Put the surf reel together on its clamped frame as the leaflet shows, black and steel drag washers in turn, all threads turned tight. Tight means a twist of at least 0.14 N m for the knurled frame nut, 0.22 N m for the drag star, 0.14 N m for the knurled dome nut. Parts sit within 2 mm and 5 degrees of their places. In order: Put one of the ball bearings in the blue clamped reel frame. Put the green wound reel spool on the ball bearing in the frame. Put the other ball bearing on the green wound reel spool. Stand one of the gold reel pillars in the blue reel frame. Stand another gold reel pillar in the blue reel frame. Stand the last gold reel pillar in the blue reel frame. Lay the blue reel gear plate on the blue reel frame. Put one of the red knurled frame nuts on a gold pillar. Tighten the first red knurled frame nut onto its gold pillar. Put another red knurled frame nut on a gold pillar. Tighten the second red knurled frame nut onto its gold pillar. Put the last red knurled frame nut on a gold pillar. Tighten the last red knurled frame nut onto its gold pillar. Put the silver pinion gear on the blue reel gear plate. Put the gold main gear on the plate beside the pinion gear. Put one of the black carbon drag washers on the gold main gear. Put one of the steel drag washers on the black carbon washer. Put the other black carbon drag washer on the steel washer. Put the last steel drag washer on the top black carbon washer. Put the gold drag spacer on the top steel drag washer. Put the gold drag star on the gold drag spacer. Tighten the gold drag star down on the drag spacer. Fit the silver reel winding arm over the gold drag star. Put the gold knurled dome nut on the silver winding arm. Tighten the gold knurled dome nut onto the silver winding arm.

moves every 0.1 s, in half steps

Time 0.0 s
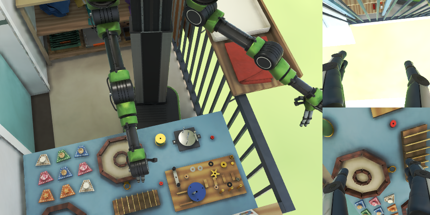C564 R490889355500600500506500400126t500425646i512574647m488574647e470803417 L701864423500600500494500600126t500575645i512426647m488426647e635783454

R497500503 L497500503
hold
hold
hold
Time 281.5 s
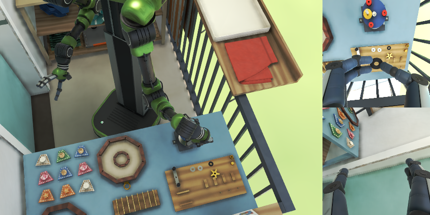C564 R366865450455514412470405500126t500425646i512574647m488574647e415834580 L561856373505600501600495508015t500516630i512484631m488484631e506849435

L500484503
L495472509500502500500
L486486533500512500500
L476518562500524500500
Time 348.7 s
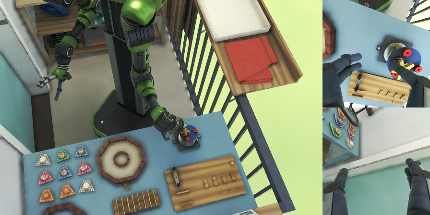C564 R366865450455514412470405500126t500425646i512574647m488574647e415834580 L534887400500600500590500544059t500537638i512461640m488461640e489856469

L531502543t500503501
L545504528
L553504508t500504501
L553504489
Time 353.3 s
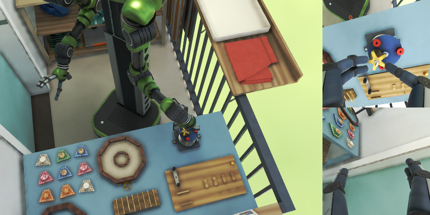C564 R366865450455514412470405500126t500425646i512574647m488574647e415834580 L549885403500600501600500491031t500525629i512477631m488477631e486856473

Lt500498500i500501500m500501500
Lt500495498i500505499m500505499
Lt500503502i500499501m500499501
hold
hold
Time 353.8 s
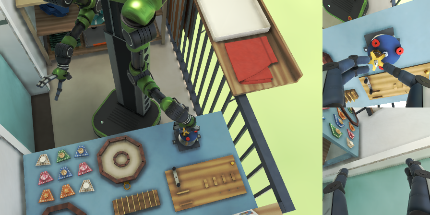C564 R366865450455514412470405500126t500425646i512574647m488574647e415834580 L549885403500600500599500489026t500522629i512479630m488479630e485856473

L499506501500484500500
L500512500499472501500
L500524500499472501500
L501532501
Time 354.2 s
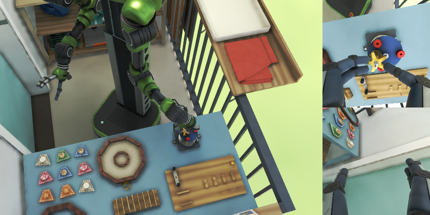C564 R366865450455514412470405500126t500425646i512574647m488574647e415834580 L549887403500600500600500501028t500523629i512478631m488478630e486856472

L500528500
L499518501500496500500
hold
hold
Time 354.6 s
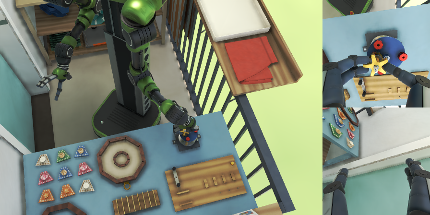C564 R366865450455514412470405500126t500425646i512574647m488574647e415834580 L549889403500600500600500504028t500523629i512478631m488478630e486856473

hold
Lt500496500i500504500m500504500
Lt500495500i500505500m500505500
Li500505500
Lt500501500i500505500m500505500
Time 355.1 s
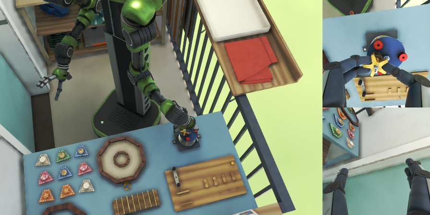C564 R366865450455514412470405500126t500425646i512574647m488574647e415834580 L549889403500600500600500504021t500520630i512483631m488482631e486856473

L500502500i500505500m500505500
Li500501500m500505500
Li500499500m500506500
Lm500506500
Li500501499m500501499
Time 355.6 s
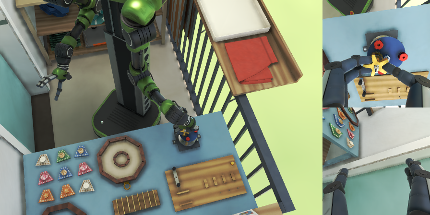C564 R366865450455514412470405500126t500425646i512574647m488574647e415834580 L549889403500600500600500504020t500522630i512484631m488486632e486856473

Lt500493497i500506498m500505497
Lt500488493i500510495m500509494
Lt500487492i500510495m500510494
L501502501500504500500t500487493i500510495m500511494
L501500501500516500500t500488493i500510495m500511494
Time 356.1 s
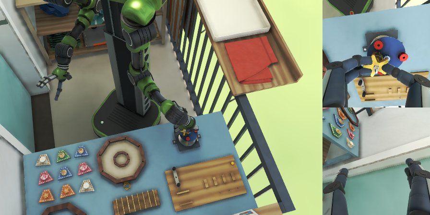C564 R366865450455514412470405500126t500425646i512574647m488574647e415834580 L549890403499600500600501503016t500519628i512486630m488486630e486856473

L501500501500532500500t500488493i500511495m500512494
L501500501500544500500
L500500500499552499500
L500500500499554499500
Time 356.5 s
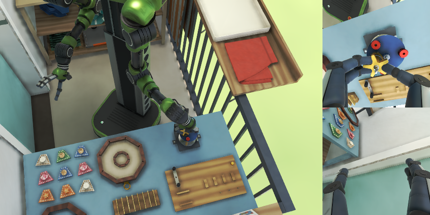C564 R366865450455514412470405500126t500425646i512574647m488574647e415834580 L549890403499600500599501484015t500519628i512486630m488487630e484855475

L500500500499554499500
L501500499500554500500
L501500499500554500500
L501500499499556499500
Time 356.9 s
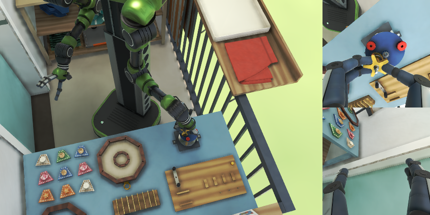C564 R366865450455514412470405500126t500425646i512574647m488574647e415834580 L549890403499600501590501456015t500519628i512486630m488487630e482855477

L500500500499552499500
L501500499499540499500
hold
hold
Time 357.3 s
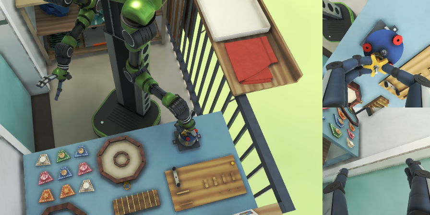C564 R366865450455514412470405500126t500425646i512574647m488574647e415834580 L549890403500600500578501437015t500519628i512486630m488487630e480855477

hold
hold
hold
L500502500500500500500
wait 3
L500502500500500500500
hold
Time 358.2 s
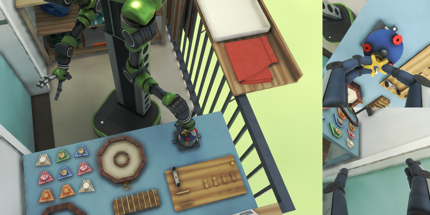C564 R366865450455514412470405500126t500425646i512574647m488574647e415834580 L549890403500600500578500437015t500519628i512486630m488487630e480855477

hold
Lt500488494i500512494
Lt500489495i500511494m500511494
Lt500495498i500506498m500505498
Lt500500499i500500501m500501500
Lt500501499i500498500m500498500
Lt500502500i500497500m500497500
Lt500503500i500496500m500496500
Lt500503500i500497500m500496500
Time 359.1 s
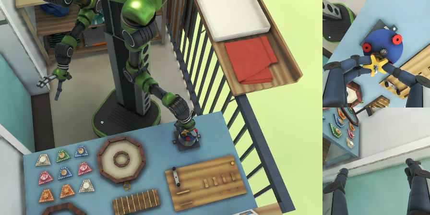C564 R366865450455514412470405500126t500425646i512574647m488574647e415834580 L549890403500600500577500437022t500522628i512482631m488484630e480855477

Lt500503500m500496500
Lt500502500
Lm500497500
Lt500498500
Lt500497499
Lt500497500
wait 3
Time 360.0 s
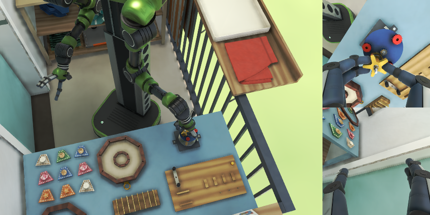C564 R366865450455514412470405500126t500425646i512574647m488574647e415834580 L549890403500600500577500437024t500522628i512481630m488481630e480855477

L500486500500502500500
L500470500t500498500
L500448500t500498499m500500501
L500438500
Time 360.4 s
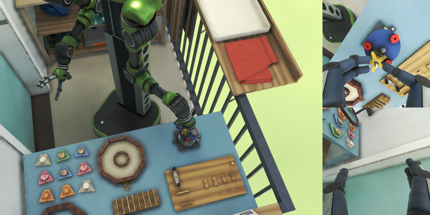C564 R366865450455514412470405500126t500425646i512574647m488574647e415834580 L549885403500600500577500436023t500521628i512481630m488480631e481855477

L500450500t500501500i500497500m500497500
Lt500502501
Lt500503502
Lm500499500
